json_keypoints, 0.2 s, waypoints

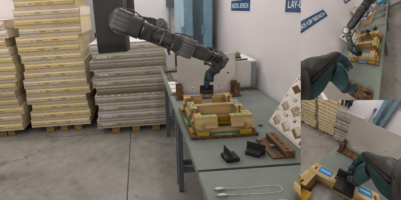R 557 72 163, -21 2 -98, 12 99 0, 0, tips 16 40 123, 23 55 125, 5 55 125, -10 43 56. L 412 334 344, 0 0 -100, -64 77 0, 53, tips 15 -13 124, 23 -80 125, 6 -81 126, -10 -40 66. Base. Camera -64 -1671 657, 14 94 -30, 98 -16 -6
{"right": {"points": [582.3, 69.1, 280.6, 555.8, 61.9, 163.4, 558.1, 81.8, 163.3], "thumb": [15.6, 40.1, 122.7], "index": [23.1, 55.3, 125.1], "middle": [5.4, 54.8, 124.7], "ring": [-9.9, 43.3, 55.9]}, "left": {"points": [411.9, 334.3, 464.5, 388.3, 362.3, 344.5, 435.0, 306.3, 344.4], "thumb": [15.0, -12.7, 124.1], "index": [23.3, -80.5, 125.5], "middle": [6.1, -80.6, 125.7], "ring": [-9.9, -40.0, 65.9]}, "base": [0.0, 0.0, 0.000]}

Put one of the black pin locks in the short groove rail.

{"right": {"points": [578.8, 57.2, 274.5, 553.7, 57.3, 156.7, 555.6, 77.2, 158.0], "thumb": [16.6, 54.1, 117.1], "index": [21.6, 46.8, 121.9], "middle": [5.1, 47.5, 121.3], "ring": [-9.9, 43.4, 56.0]}, "left": {"points": [412.0, 334.3, 464.5, 388.5, 362.1, 344.6, 434.9, 306.5, 344.5], "thumb": [15.2, -12.3, 124.1], "index": [23.3, -80.3, 125.5], "middle": [6.2, -80.4, 125.7], "ring": [-9.9, -40.0, 66.0]}, "base": [0.1, -0.1, 0.000]}
